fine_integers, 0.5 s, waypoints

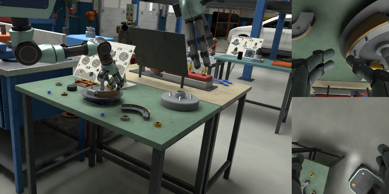R 434 -370 405, 42 -15 -90, -75 -61 -25, 126, tips 0 -75 146, 12 74 147, -12 74 147. L 524 312 108, 43 18 -89, -40 92 -1, 20, tips 0 19 146, 12 -18 147, -12 -18 146. Base. Camera -62 -864 490, 52 79 -31, 85 -53 8
43399,-36976,40468,-26838,13551,-7001,12610,0,-7491,14558,1151,7367,14672,-1152,7367,14672,52421,31166,10760,-5516,26084,1216,1990,0,1901,14567,1152,-1807,14658,-1152,-1791,14649,0,0,0

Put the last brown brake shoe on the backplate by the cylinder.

43368,-36922,40491,-26834,13548,-7006,12610,0,-7487,14560,1151,7360,14675,-1152,7360,14675,54468,28042,9734,-13486,25729,-1370,2025,0,1912,14562,1152,-1839,14654,-1152,-1813,14645,3,3,1
